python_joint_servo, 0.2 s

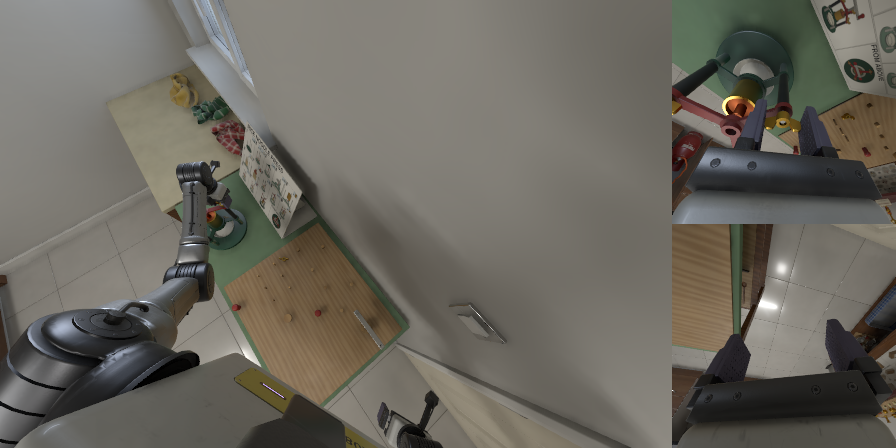R joints -58 15 -6 137 3 -78 15, 50 -250 203, 0 0 -100, 0 -100 0, 94. L joints 6 23 34 81 15 -100 -20, 365 590 210, -1 0 -100, 26 -97 0, 41. Torso joints 617. Base. Head 27 68. Camera 211 26 961, 33 17 -93, 46 -89 0
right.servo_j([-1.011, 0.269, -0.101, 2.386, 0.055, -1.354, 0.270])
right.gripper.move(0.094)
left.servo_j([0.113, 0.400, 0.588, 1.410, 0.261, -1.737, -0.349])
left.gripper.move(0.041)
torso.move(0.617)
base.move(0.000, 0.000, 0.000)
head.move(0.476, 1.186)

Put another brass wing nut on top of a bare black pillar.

right.servo_j([-1.011, 0.268, -0.101, 2.386, 0.054, -1.355, 0.270])
left.servo_j([0.052, 0.485, 0.471, 1.418, 0.398, -1.697, -0.716])
left.gripper.move(0.031)
